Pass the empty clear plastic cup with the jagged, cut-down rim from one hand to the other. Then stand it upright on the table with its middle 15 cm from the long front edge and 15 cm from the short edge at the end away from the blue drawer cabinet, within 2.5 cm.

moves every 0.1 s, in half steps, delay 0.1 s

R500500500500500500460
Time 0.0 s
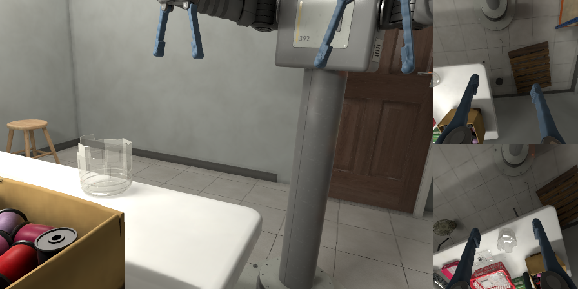C516 R474502456500600500580500439124e456448536 L561503386500600500580500439124e642454397

R487506492497500502460
R466514480493502505460
R440528464490504510500
R414542448483506514460
R400554438481508518460
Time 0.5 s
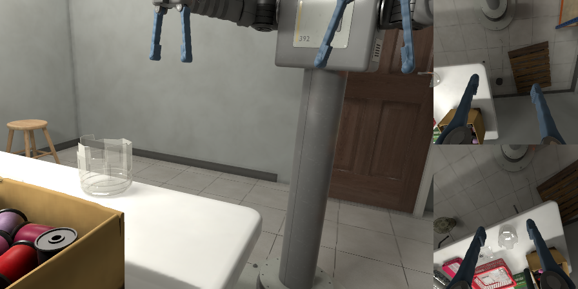C516 R468505452497600496579500438085e456450536 L561503386500600500580500439124e642454397

R389562434478510521464
R388568432476510522500
R389576434476510522500
R392582437475508523500
R397590441475508523500
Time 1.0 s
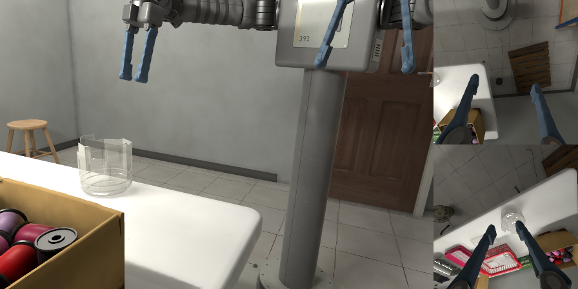C516 R447518439484597483575501433048e456461533 L561503386500600500580500439124e642454397

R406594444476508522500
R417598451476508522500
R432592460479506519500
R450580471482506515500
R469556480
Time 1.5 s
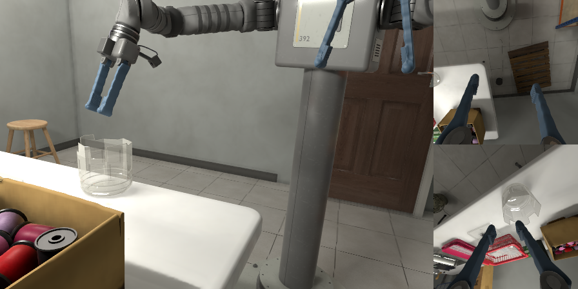C516 R430536429470591471571501429048e458474531 L561503386500600500580500439124e642454397

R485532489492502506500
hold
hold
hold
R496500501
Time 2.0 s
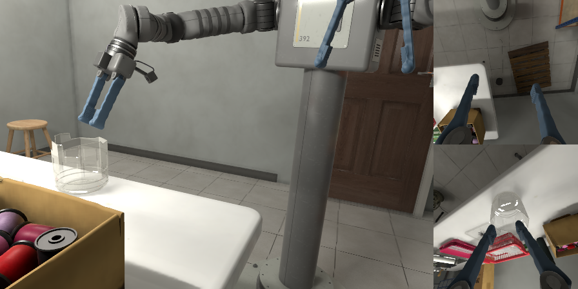C516 R427542427467589467570500428048e459479531 L561503386500600500580500439124e642454397

R477500502
R455504502
R432520504
R420542505500498500500
R433570506
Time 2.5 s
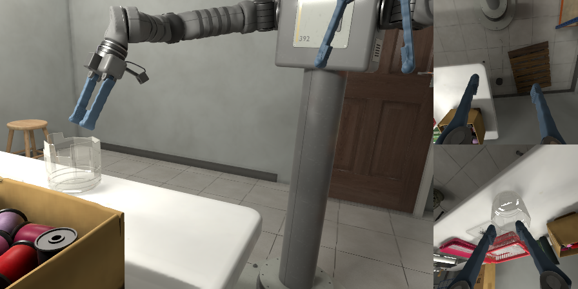C516 R420543428467589467570500429048e459479531 L561503386500600500580500439124e642454397

R458588503
R481592501500500503500
R493584500
R497568500
R498552501498500501460
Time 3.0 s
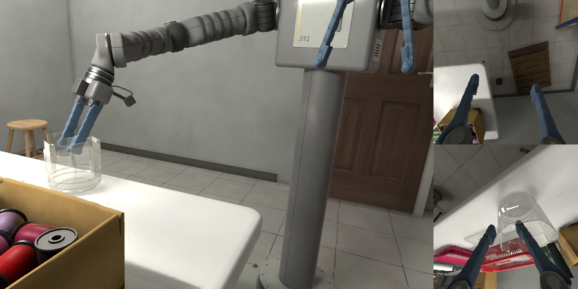C516 R413560428467589467570500429048e462486527 L561503386500600500580500439124e642454397

R500534500500500500460
R500520500500500500460
R502508499500500500461
hold
hold
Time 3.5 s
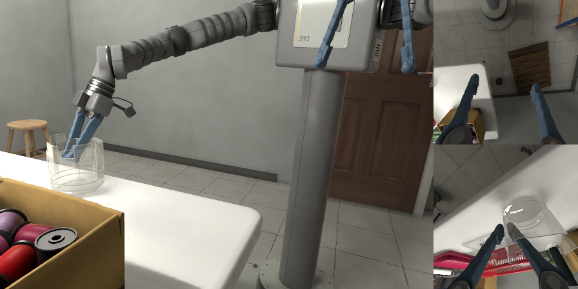C516 R413565428467588467570500429007e464490525 L561503386500600500580500439124e642454397

hold
R498502501500500500497
hold
hold
hold
R503484498 L480504497497502502460
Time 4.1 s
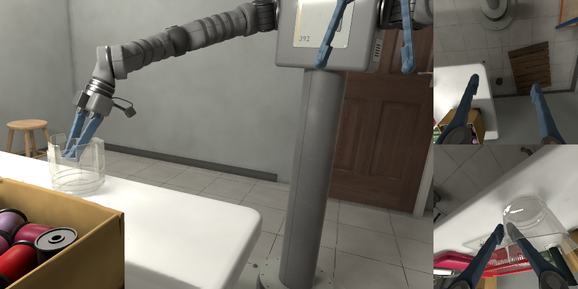C516 R413565428467588467570500429005e464490526 L561503386500600500580500439124e642454397

R511466492 L458508493495504506460
R530452476500498500500e493474497 L428514488491508509460
R552448463500494500500 L407518483488510514500
R572456449500486500500 L390522480484512516460
R585466440500478500500 L382526478483514517460
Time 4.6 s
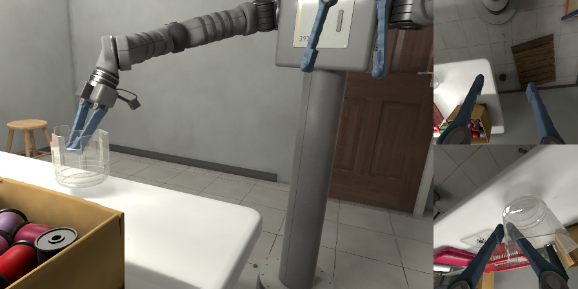C516 R418558424467588466572500430005e463487525 L550505384495600496577501436089e636457397

R593476434500472500500 L379528478483514517464
R596484432500470500500 L377530479483514517500
R598486431500468500500 L379532478483514517500
R599488432500468500500 L379534478482514520500
R599490432499468498500e523496457 L379538478482514520500
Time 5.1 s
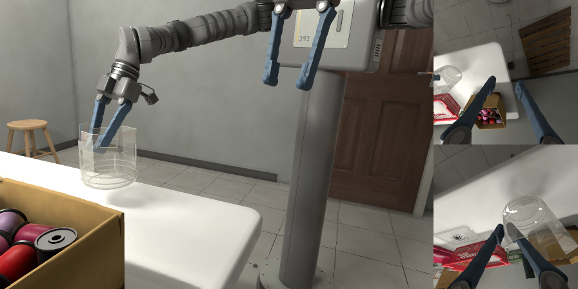C516 R436554411474588461584500445005e466486520 L526511380484598486570502429048e619464399

R599492432499468498500 L380542479482514520500
R598492431500468500500 L383546480481514518500
R598492431500468500500 L386550480481514518500
R598492434500468500500 L396552481483512517500
R593492437500470500500 L407552483484512516500
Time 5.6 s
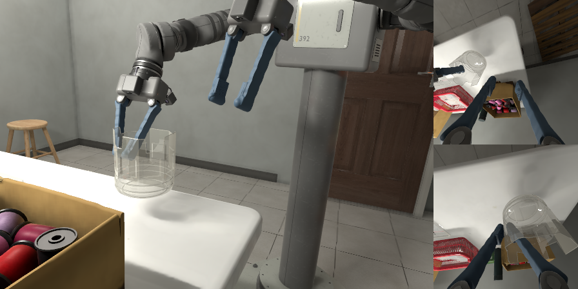C516 R456552398483588456594500465005e471486510 L503520376471593478563501422048e604473404

R580494446499474498500 L426548486486510515500
R563494458500478500500 L446540489488508511500
R539496472 L467528494
R521498485
hold
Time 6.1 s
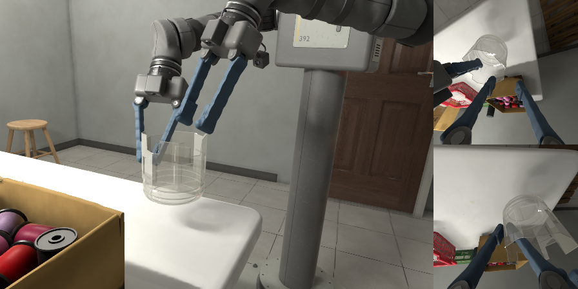C516 R469551389490588454598500480005e478486502 L490528373463589473559500419048e596478410

hold
hold
hold
L500522500
L500544500
L500572500
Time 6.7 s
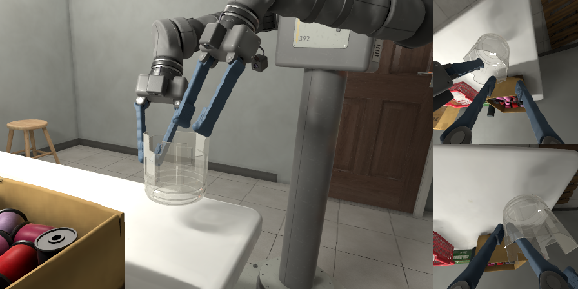C516 R470551388491588454598500480005e479486501 L490530373462588472558500419048e595479410

L500588500
L500588500
L500582500
L500564500
L500548500498500501460
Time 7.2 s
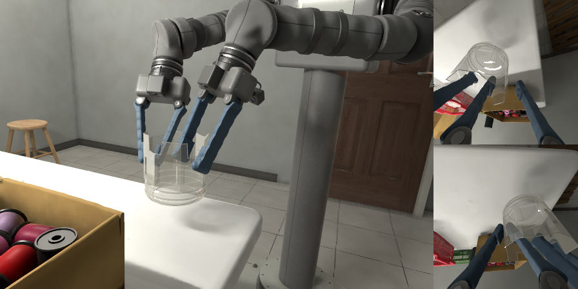C516 R470551388491588454598500480005e479486501 L490546373462589473559500419048e595487413

L498532501501500502460
L498518501501500502460
L500508500500500500464
hold
L502502499
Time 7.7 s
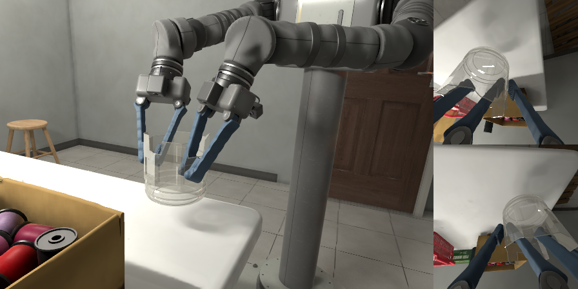C516 R470551388491588454598500480005e479486501 L489551373462588473558500419006e595490414

hold
L502502499500500500497
hold
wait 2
R498500501500500500540
R498500501500500500540
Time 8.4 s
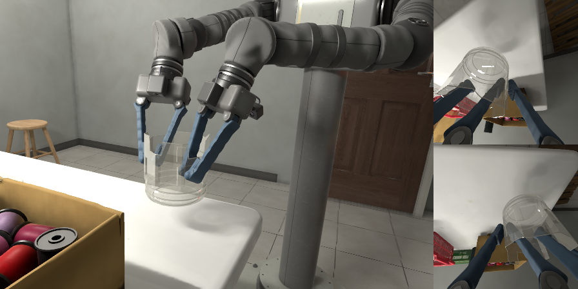C516 R470551388491588454598500480005e479486501 L489551373462588473558500419005e595490414

R498500501500500500540
R500500500499500498535
hold
hold
R500488500 L498506494500496500500
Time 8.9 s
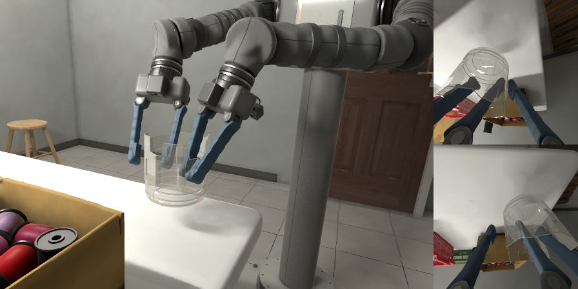C516 R470551388491588454598500480048e479486501 L490551373462588472558500419005e595490414

R500468500 L496520483500492500500
R500438503 L495538476500488500500
R501410504e477452506 L495552476500486500500
R495398521 L498556480500486500500
R488402545 L498552487500486500500
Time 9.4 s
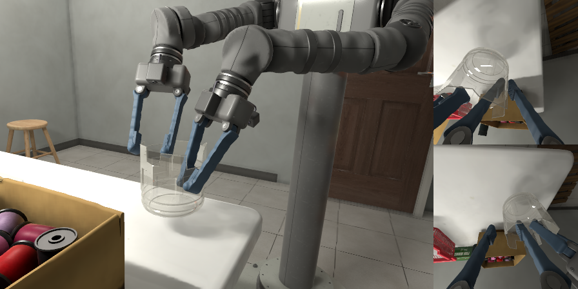C516 R470544388491588454598500480048e477483502 L489556370464588471563500422005e591491416

R483424573 L499544491
R477452592 L499534496498494501500
R478478597 L499524498
R479492588
R486500566
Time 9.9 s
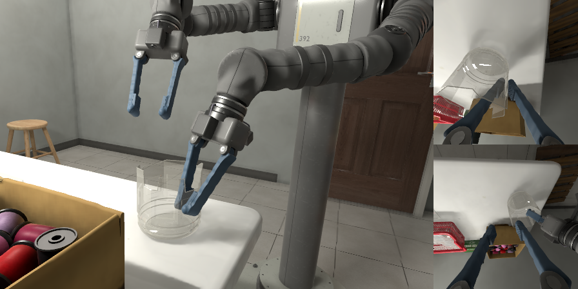C516 R467529401491588454598500480048e466476515 L489565368465588468567500426005e588494420

R492502540
R495502518
hold
hold
hold
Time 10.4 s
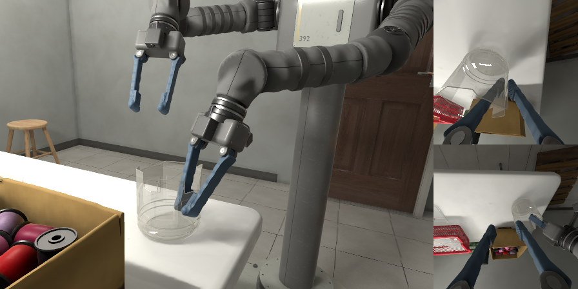C516 R465529410491588454598500480048e462476523 L489565368465588468567500426005e587494420

L500504500500500500540
L500504500500500500540
L500504500500500500540
L500504500500500500540
L500504500500500500540
L500502500500500500531
hold
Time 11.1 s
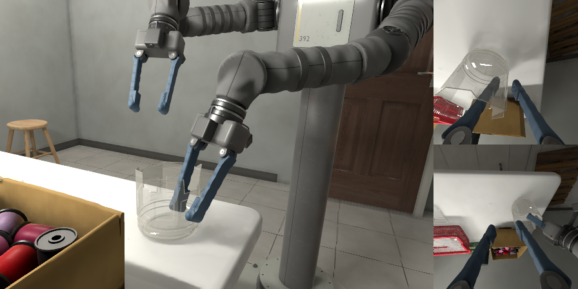C516 R465529410491588454598500480048e462476523 L488565368465588468567500426043e587494421

hold
L500496500
L500478500
L502452499
L503420500
L506394501e526458464
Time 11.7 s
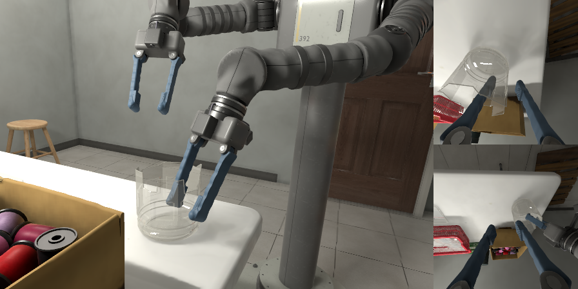C516 R465529410491588454598500481048e462476523 L489563368465588468568500426048e588493420

L513378505
L530378508
L553396516
L575418523
L581444524
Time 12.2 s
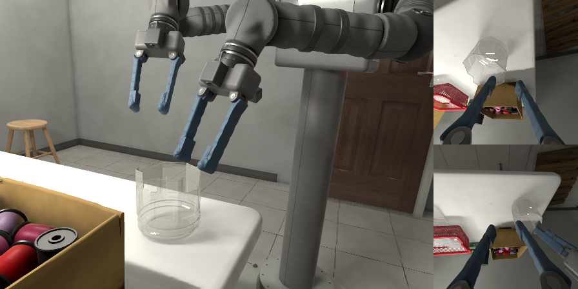C516 R465529410491588454598500481048e462476523 L493541370465588468567500426048e596486411

L573468524
L550486516
hold
hold
hold
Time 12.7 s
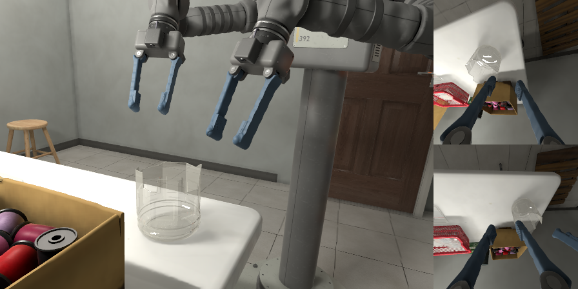C516 R465529410491588454598500481048e462476523 L505533373465588468567500426048e610485405

L501500502
hold
hold
hold
hold
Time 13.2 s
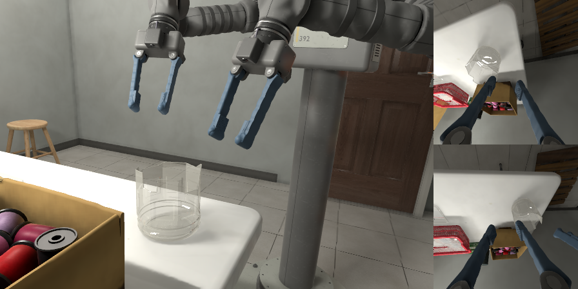C516 R465529410491588454598500480048e462476523 L505533374465588468567500426048e610485405

hold
hold
hold
hold
hold
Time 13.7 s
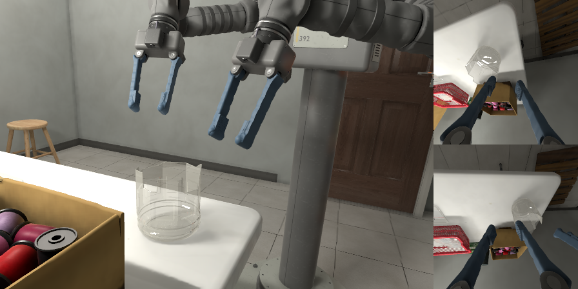C516 R465529410491588454598500480048e462476523 L505533374465588468567500426048e610485405

done
